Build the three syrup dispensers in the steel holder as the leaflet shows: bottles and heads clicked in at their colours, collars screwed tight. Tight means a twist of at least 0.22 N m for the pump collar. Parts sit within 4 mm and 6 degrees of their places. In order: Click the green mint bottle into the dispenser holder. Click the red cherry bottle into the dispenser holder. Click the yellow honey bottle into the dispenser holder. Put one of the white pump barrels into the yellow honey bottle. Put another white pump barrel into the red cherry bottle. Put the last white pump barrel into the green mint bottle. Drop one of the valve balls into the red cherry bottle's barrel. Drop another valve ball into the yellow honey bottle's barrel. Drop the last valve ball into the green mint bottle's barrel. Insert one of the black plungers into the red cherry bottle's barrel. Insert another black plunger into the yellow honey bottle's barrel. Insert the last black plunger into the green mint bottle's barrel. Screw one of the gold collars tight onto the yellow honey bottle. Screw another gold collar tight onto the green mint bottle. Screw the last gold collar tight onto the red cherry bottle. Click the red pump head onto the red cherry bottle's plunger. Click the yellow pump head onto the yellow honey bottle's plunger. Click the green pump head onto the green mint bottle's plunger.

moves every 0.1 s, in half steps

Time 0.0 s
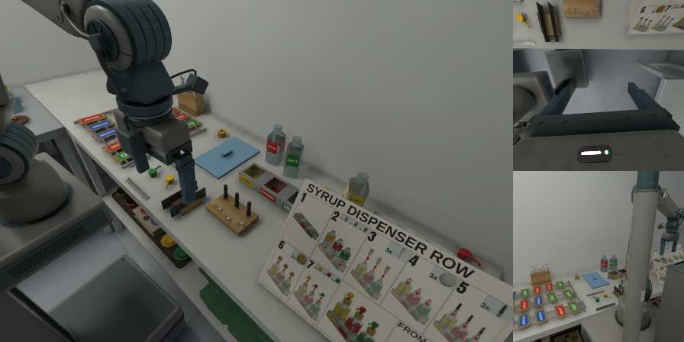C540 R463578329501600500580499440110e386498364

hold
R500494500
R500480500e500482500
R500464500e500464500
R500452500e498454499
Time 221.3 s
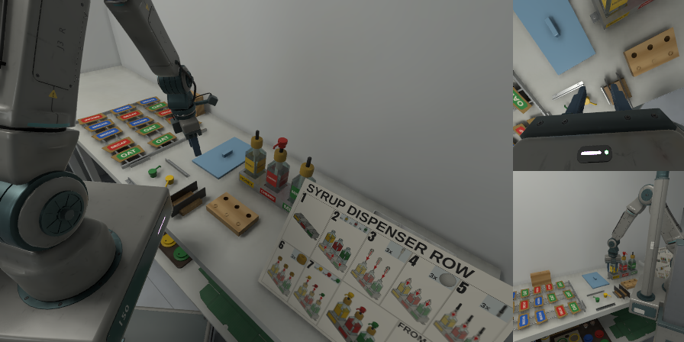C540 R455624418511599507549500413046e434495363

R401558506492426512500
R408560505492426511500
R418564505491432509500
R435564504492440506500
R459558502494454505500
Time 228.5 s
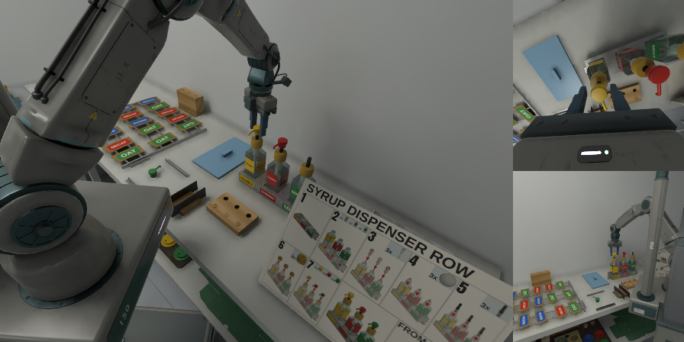C540 R507609428501600500554500416043e465508363

hold
R500498500
R500488500
R499476498
R499470498
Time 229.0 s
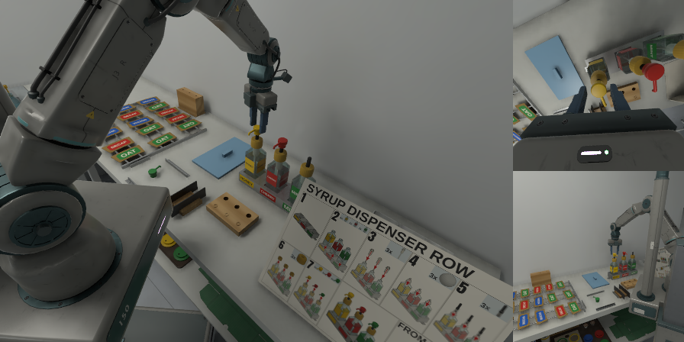C540 R507605427501600501554500416043e465506362

R500474500
R501484502
R500494500
hold
R499500498500500500460
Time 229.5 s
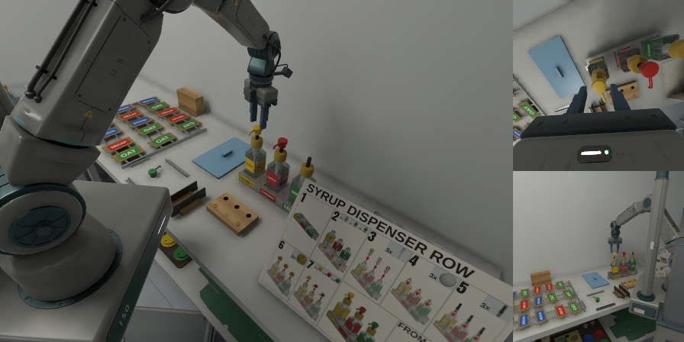C540 R507603428501600501554500416043e464505361

R500500500500500500460
R500500500500500500462
hold
hold
R500506500
R500514500
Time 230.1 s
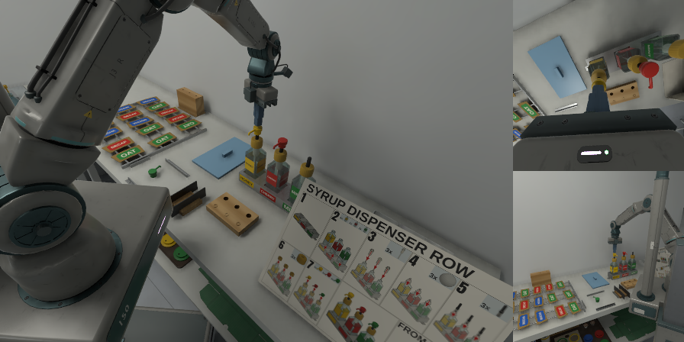C540 R507603428501600501554500416000e464505361

R500520500
R500520500
R499526498
R499534498
hold
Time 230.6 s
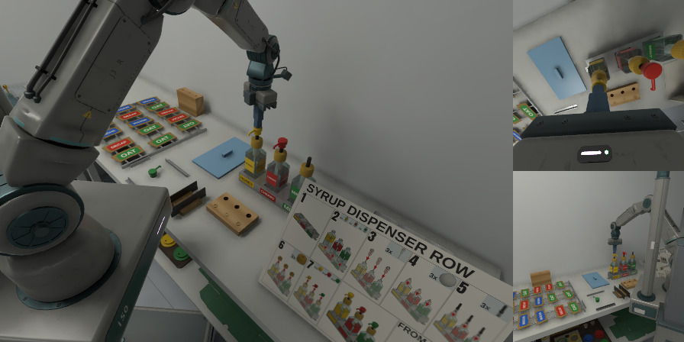C540 R507605428502600502554500416000e465506362

hold
R500534500
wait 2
R499526498
R499516498
R500504500
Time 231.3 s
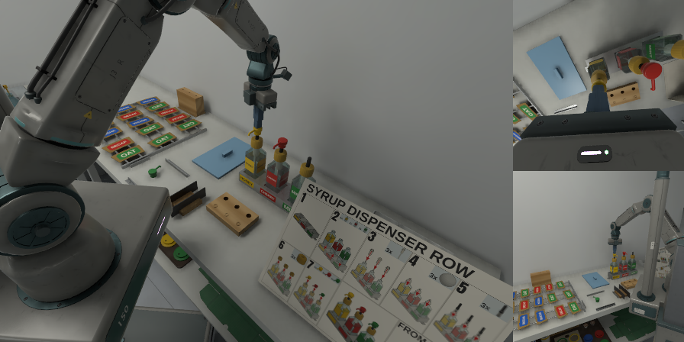C540 R507605428501600501554500416000e464506361

R500492500
R496474500501498502500
R487460500
R455472499500494500500
R421496501500492500500
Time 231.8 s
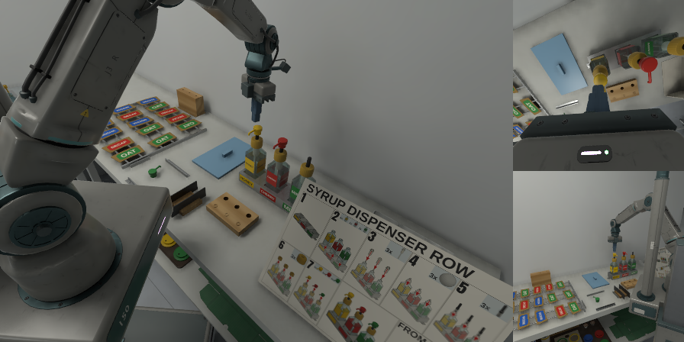C540 R503599427500600501556501417000e461503359

R402518502500490500500
R396532500500490500540
R398540499500490500540
R401542500500490500530
R401542500500490500500
